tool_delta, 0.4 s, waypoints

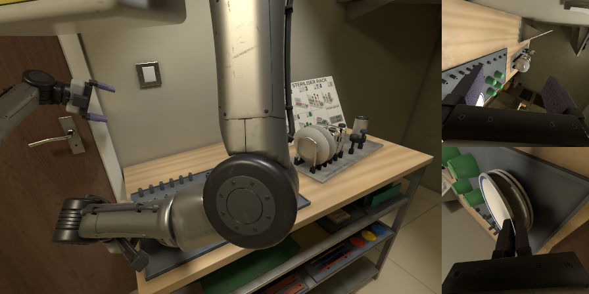R -188 399 374, 46 71 53, -47 70 -54, 6. L -388 165 694, 76 45 48, 44 -89 14, 94. Base. Camera 474, -3 45 89, 100 6 0

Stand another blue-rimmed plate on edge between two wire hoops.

R499425443451500500494 L500500500 B500500500
